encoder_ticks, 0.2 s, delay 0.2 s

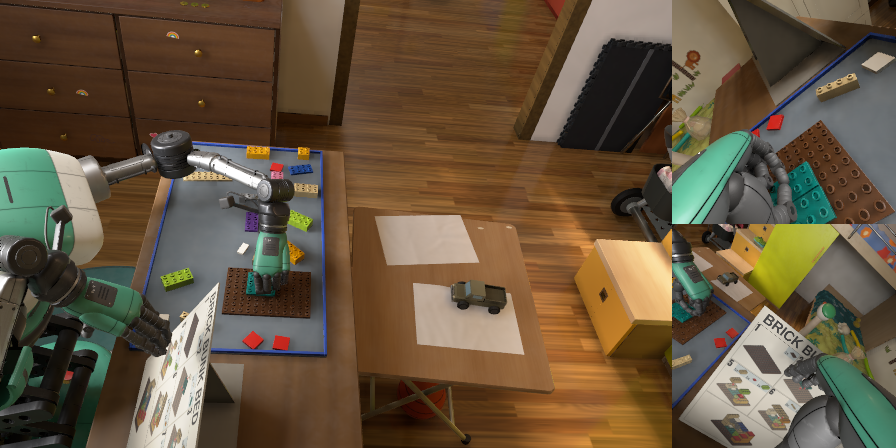R joints 160 62 -68 118 -75 112 -120, 423 -206 1032, 0 0 -100, 100 0 0, 96, tips 15 -12 123, 21 106 124, 4 106 125, -13 107 122, -28 104 102. L joints 120 37 -76 81 116 -79 -46, 623 74 809, 0 0 -100, 1 100 0, 0, tips 17 -38 107, 19 -51 108, 7 -43 74, -10 -40 66, -21 -39 60. Torso joints 25. Base. Camera 648 -717 1821, 10 70 -71, 99 -3 11
3863,2756,1280,3396,1197,3321,678,96,15,-12,123,21,106,124,4,106,125,-13,107,122,-28,104,102,3417,2474,1180,2972,3366,1145,1528,0,17,-38,107,19,-51,108,7,-43,74,-10,-40,66,-21,-39,60,25,0,0,2048

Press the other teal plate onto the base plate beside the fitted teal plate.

3861,2757,1279,3398,1196,3320,679,96,15,-12,123,21,106,124,4,106,125,-13,107,122,-28,104,102,3385,2500,1184,2988,3392,1188,1503,0,17,-40,106,19,-49,108,7,-43,74,-10,-40,66,-21,-39,59,26,0,0,2048
